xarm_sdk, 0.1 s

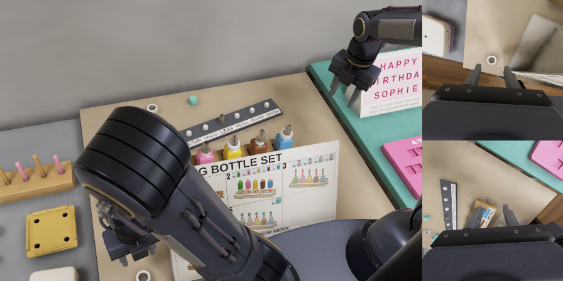R 467 -227 232, 0 0 -100, -86 -51 0, 47. L 223 369 116, 0 0 -100, 18 -98 0, 52. Base. Camera -137 352 951, 59 -21 -78, -28 -96 5
right.set_servo_cartesian([467.0, -227.4, 232.2, -179.9, 0.2, -59.2])
right.set_gripper_position(362)
left.set_servo_cartesian([222.9, 369.0, 116.1, 179.9, -0.1, 10.3])
left.set_gripper_position(398)
base.move(0.0, 0.0, 0.0)

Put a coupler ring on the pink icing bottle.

left.set_servo_cartesian([212.7, 368.9, 79.4, 180.0, -0.1, 10.3])
